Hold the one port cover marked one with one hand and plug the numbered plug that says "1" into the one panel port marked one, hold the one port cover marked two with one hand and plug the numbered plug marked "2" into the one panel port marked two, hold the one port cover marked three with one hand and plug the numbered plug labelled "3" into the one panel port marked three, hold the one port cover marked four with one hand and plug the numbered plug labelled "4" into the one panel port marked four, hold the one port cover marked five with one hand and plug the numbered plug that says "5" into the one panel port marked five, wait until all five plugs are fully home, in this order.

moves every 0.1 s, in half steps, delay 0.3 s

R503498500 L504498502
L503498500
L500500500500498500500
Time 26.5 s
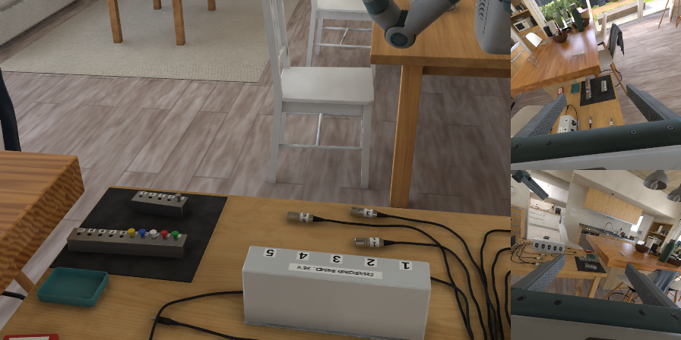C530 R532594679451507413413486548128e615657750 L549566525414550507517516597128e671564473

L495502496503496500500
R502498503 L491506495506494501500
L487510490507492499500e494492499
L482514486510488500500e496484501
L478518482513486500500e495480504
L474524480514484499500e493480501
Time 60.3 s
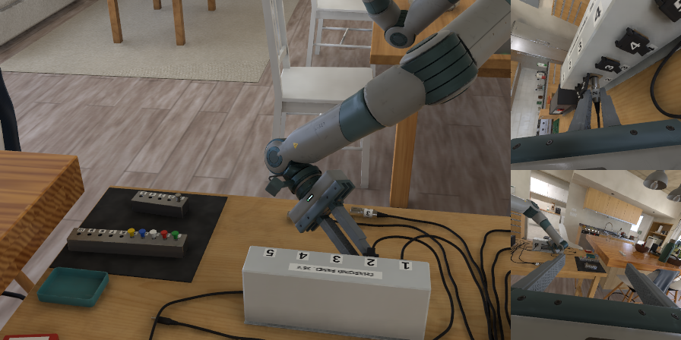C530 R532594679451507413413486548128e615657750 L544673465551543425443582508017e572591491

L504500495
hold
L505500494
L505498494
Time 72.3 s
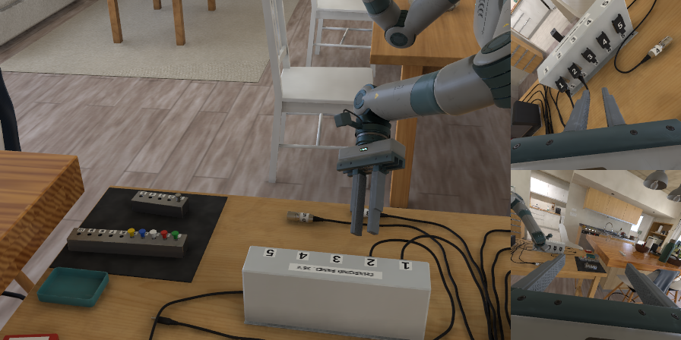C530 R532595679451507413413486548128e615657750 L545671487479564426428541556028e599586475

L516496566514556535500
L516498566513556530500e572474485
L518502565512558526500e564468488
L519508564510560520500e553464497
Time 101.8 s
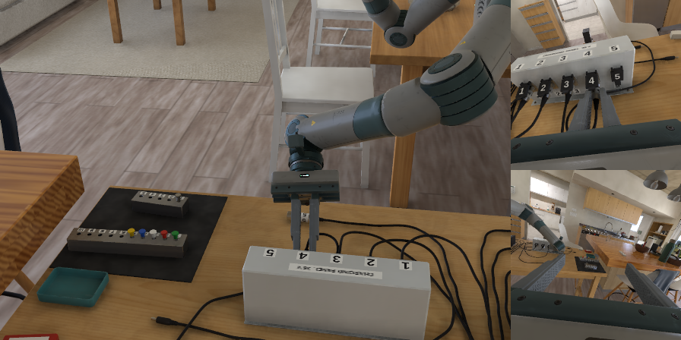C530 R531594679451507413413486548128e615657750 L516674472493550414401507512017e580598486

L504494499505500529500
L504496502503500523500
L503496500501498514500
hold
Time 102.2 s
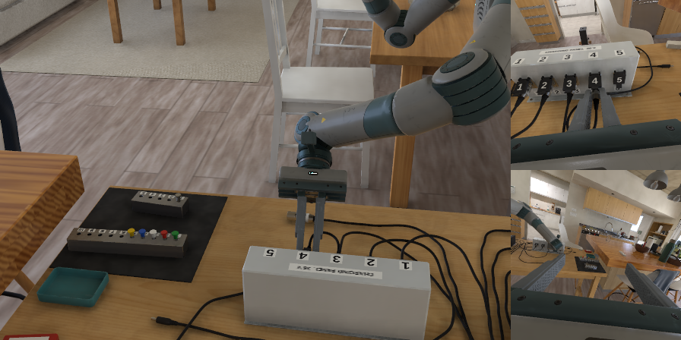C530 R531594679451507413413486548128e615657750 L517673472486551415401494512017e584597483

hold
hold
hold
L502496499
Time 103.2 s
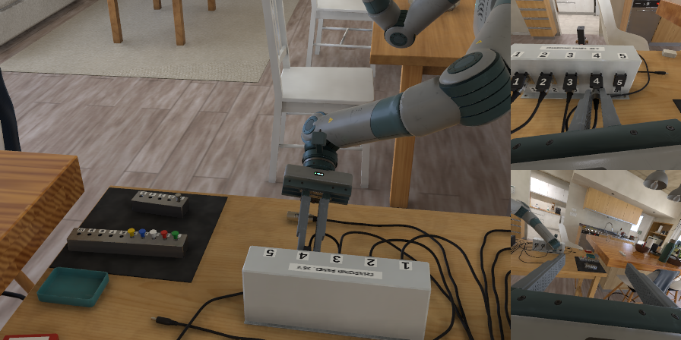C530 R532594679451507413413486548128e615657750 L517673471483551416402485511017e587597482

L500496480498500501500
R502498499
L500498480
hold
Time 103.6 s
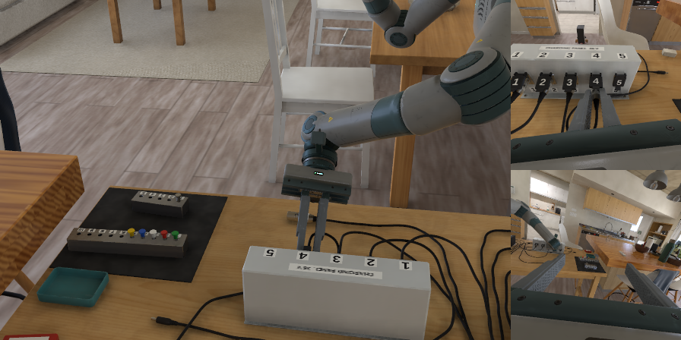C530 R532594680451507413413486548128e615657750 L517673471483552416402486511017e587596482

hold
L501498489
L503498498
hold
hold
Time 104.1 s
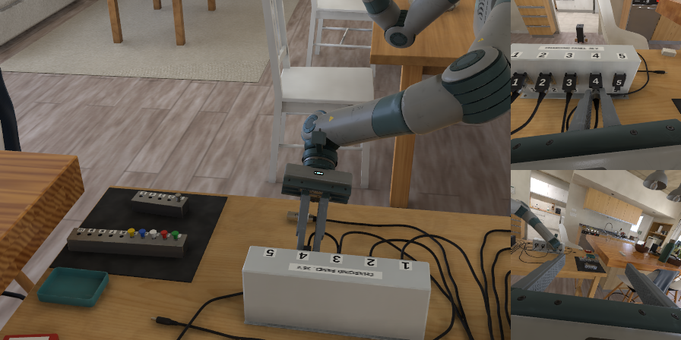C530 R532594680451507413413486548128e615657750 L517673471482552416402485512017e587596482

hold
R504498502 L505496496
hold
hold
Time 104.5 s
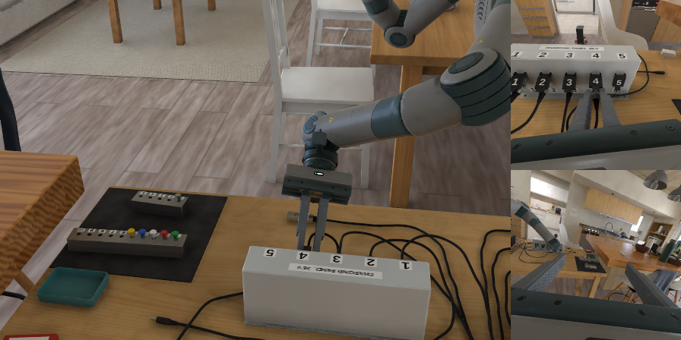C530 R531594679451507413413486548128e615657750 L517673471482551416402485512017e587597482

hold
L502498496
L502498493
hold
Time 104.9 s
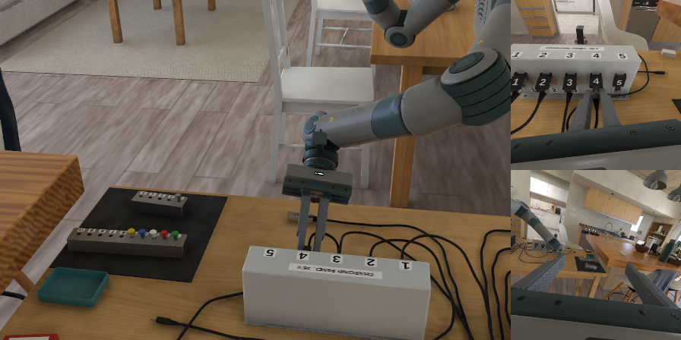C530 R532594679451507413413486548128e615657750 L517673471482551416402485512017e587596482

hold
R503498500 L502498496
L504498495
L502496493
L501496494
hold
L501498494
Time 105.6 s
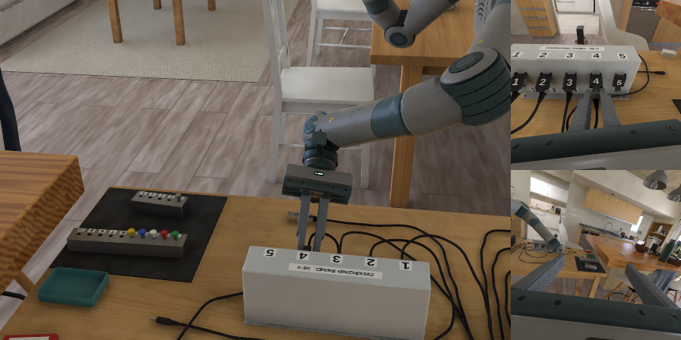C530 R532594679451507413413486548128e615657750 L517673471482551416402485512017e587597482

L499500493
L501500494
L502500493
L505500494
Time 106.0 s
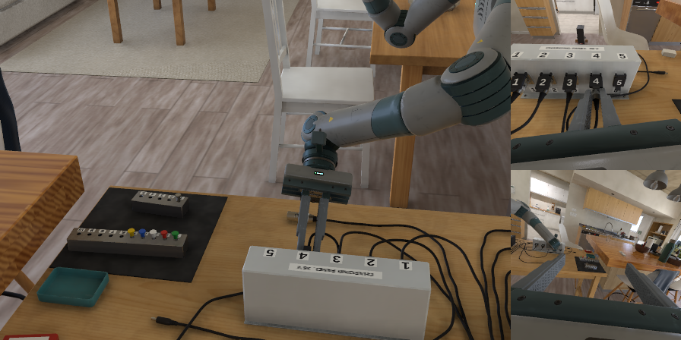C530 R532594679451507413413486548128e615657750 L517673471483551416402485511017e587597482

hold
hold
L505496494
L507496492
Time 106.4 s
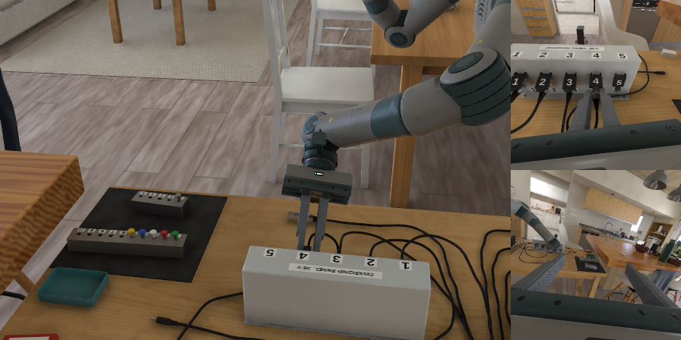C530 R532594680451507413413486548128e615657750 L517673471482551416402485512017e587597482

L505494494
L504492492
hold
L499492493
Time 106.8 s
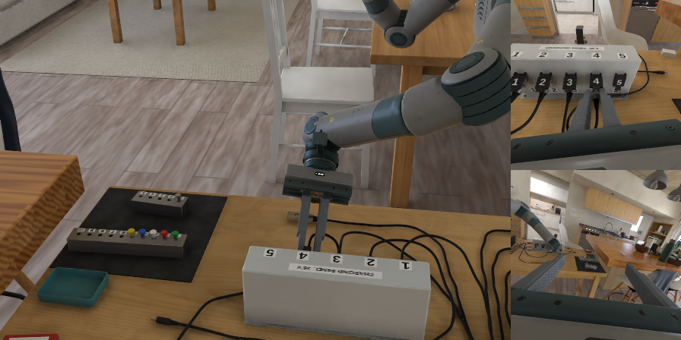C530 R532594679451507413413486548128e615657750 L517673471482551416402485512017e587596481

L498494494
L497496492
L495498494
hold
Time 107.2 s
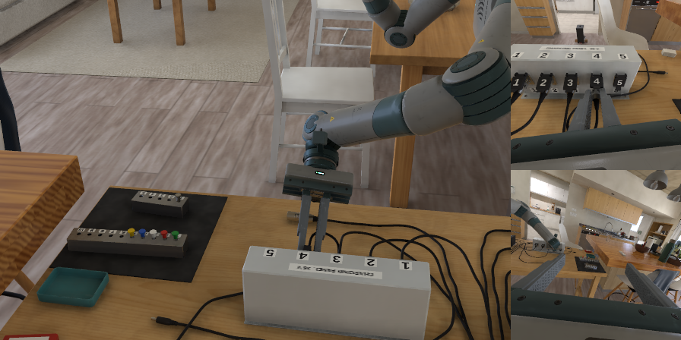C530 R532594679451507413413486548128e615657750 L517673471482552416402485512017e588596481

L496502495
L499502496
R503498500 L504500499
L505496496
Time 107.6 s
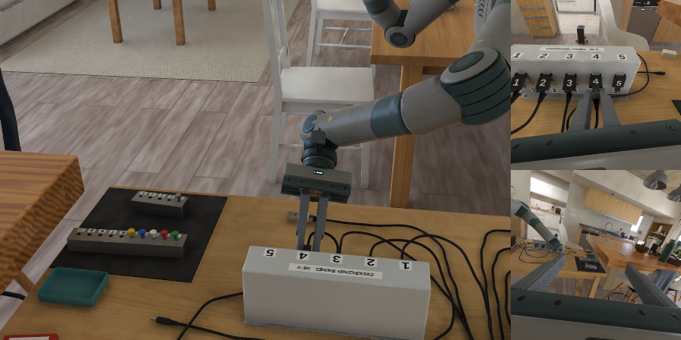C530 R532594680451507413413486548128e615657750 L516673471483551416402485511017e587597482

L504496495499498498500
L504496495497496500500
L502496493496496501500
L504496492496498501500
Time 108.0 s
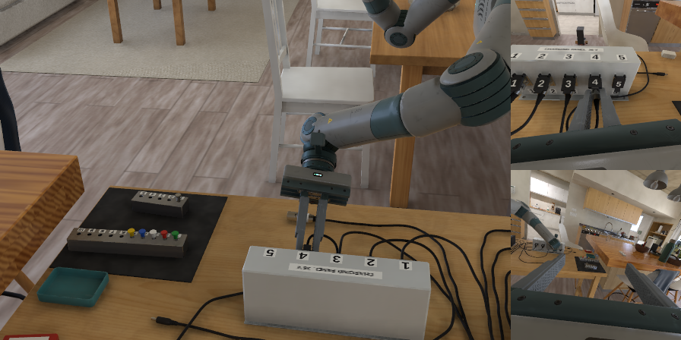C530 R531594679451507413413486548128e615657750 L516673470482550416402485512017e587597482

hold
L504494492497498500500
L503494490
L503494490496496501500
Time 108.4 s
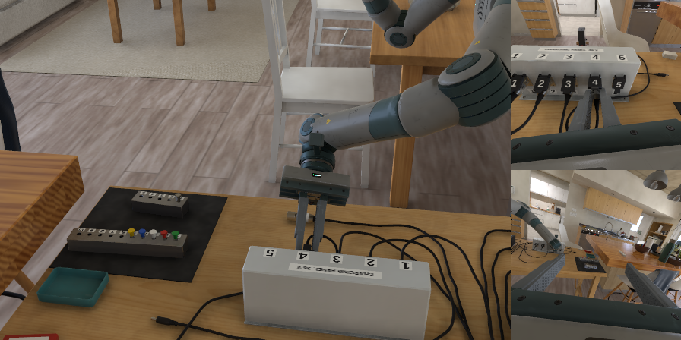C530 R531594679451507413413486548128e615657750 L516673470483550415402485511017e586597482

L501494489
L503496488
L503496488497498500500
L503498500500500500500
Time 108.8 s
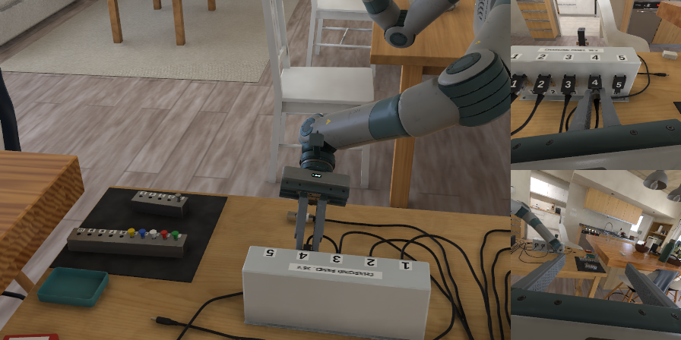C530 R532594679451507413413486548128e615657750 L516673470483550415402486511017e586597482

hold
hold
hold
hold
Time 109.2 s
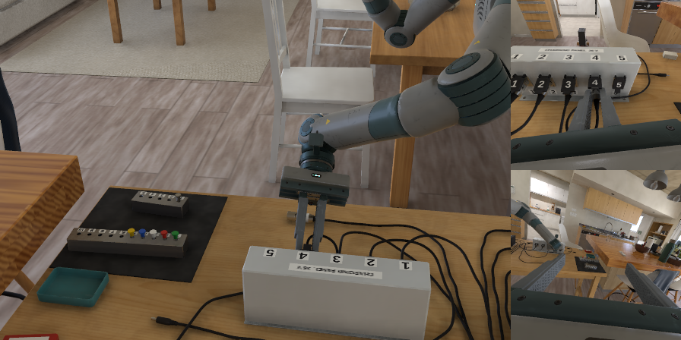C530 R531594679451507413413486548128e615657750 L516673470484549415402486511017e586597482

L503496490
R503498500 L502496483
R503498500 L500494474501500502500
L501494469501500502500
L501494462
R502498496 L500494457
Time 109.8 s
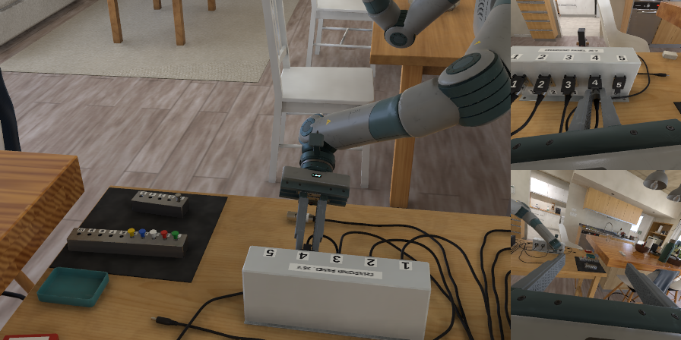C530 R532594679451507413413486548128e615657750 L516673470483550415402486511017e586597482

L498494461497498502500
hold
L499494483
L499494493
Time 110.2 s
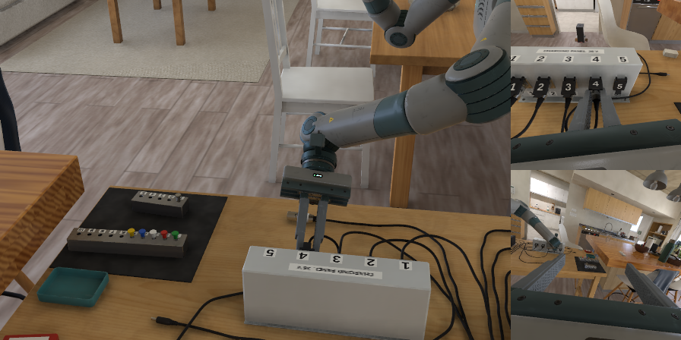C530 R532594680451507413413486548128e615657750 L516673468483552417402486512018e589596481

L501496494
R502498499
hold
R503498500 L502494493
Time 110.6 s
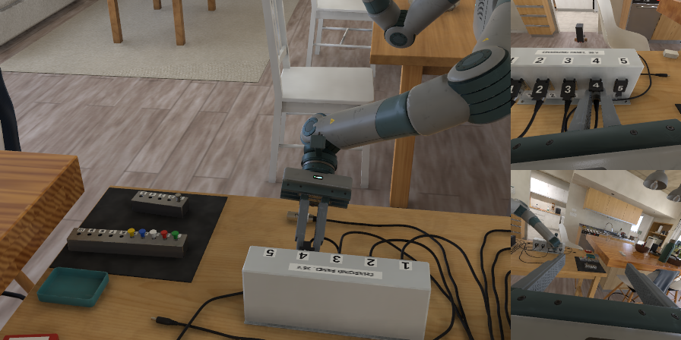C530 R532594679451507413413486548128e615657750 L516673467482552417402486512018e589596480

R503498500
hold
L500496500
L501498507
L502498509
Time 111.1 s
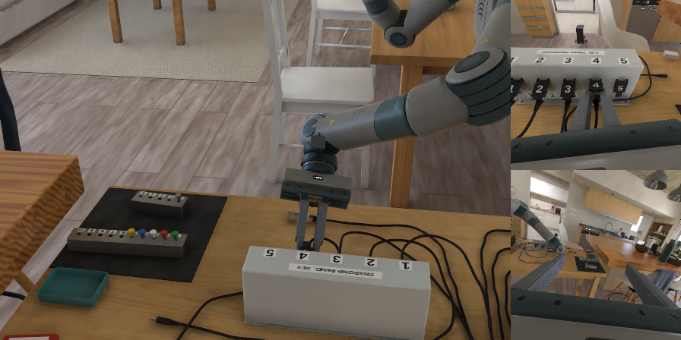C530 R531594679451507413413486548128e615657750 L516673467482552416402485512017e589596481

L502498509498498501510
L502498506500498500505
L500496500
hold
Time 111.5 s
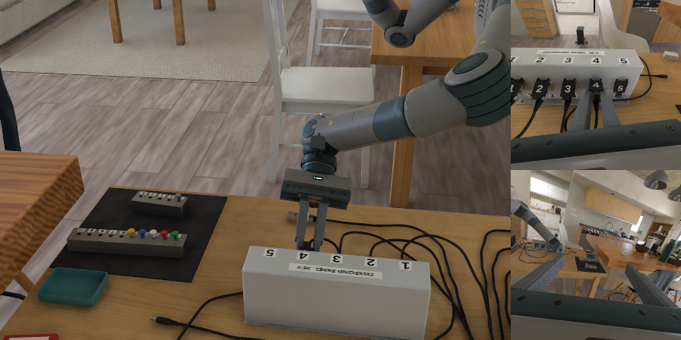C530 R531594679451507413413486548128e615657750 L516673467482551416402485512020e588596481

hold
R503498500
L503496500
hold
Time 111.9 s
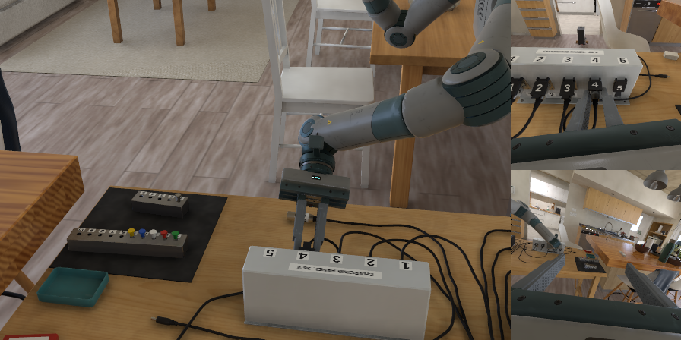C530 R531594679451507413413486548128e615657750 L515673467483551415402486511023e588597481

hold
hold
L505496519
L507494535
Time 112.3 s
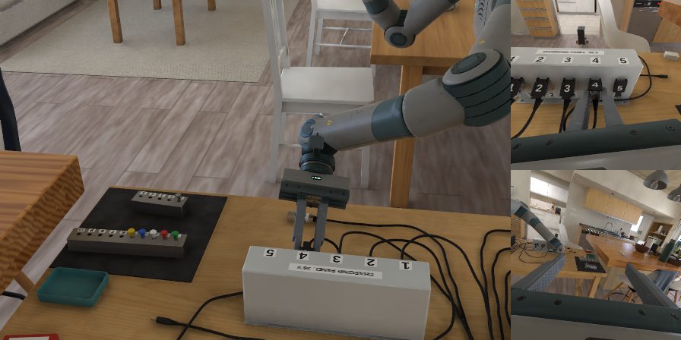C530 R531594679451507413413486548128e615657750 L516673467483551415402485511023e588597481

L510486548500504500500
L511474550500508500503
L509470554498522497500
L506472556495540494500
R504498502 L503480559492554493500
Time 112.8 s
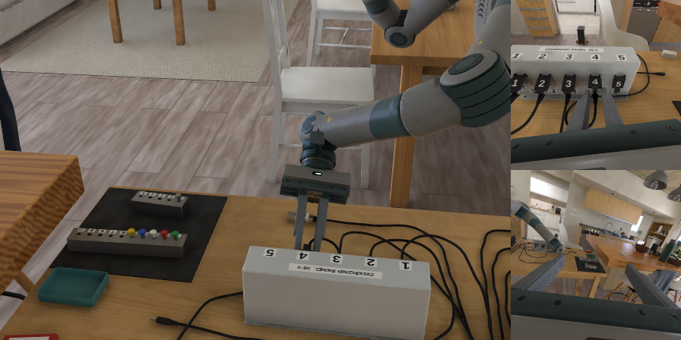C530 R531594679451507413413486548128e615657750 L516672472483551416402485511023e587597482

L501484560492562493503
L501488563494566492500
L500490566494568492500
L500494566494568492500
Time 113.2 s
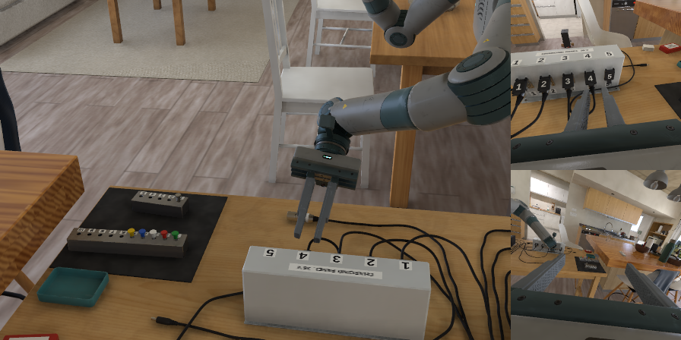C530 R531594679451507413413486548128e615657750 L517668481467550420406489532026e590595480

L502498567494568492503
L503504566495568494500
L504508568496570495500
L506512566498570497500
